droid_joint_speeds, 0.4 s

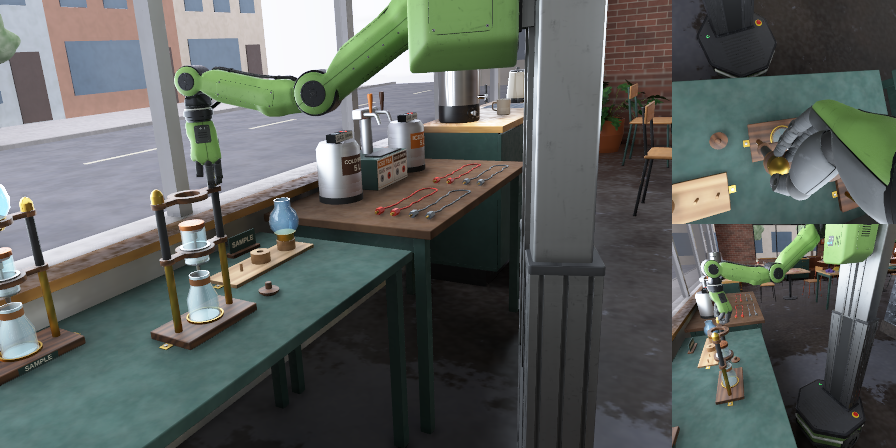R joints 49 -1 55 -104 -119, 633 -196 351, 30 -51 -80, -40 70 -60, 22, tips 14 28 124, 24 64 125, 6 67 125, -10 41 63. Torso joints 884. Base. Camera 3 1015 595, 26 -93 -28, -97 -25 -7

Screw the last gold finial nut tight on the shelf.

[0.32, 0.04, -0.63, 0.39, 2.09, 0.93, 0.000, 0.000, 0.000, 0.000, 0.000, 0.000, 0.000, 0.000, 0.000, 0.000, 0.000, 0.000, 0.000, 0.000, 0.000, 0.000]
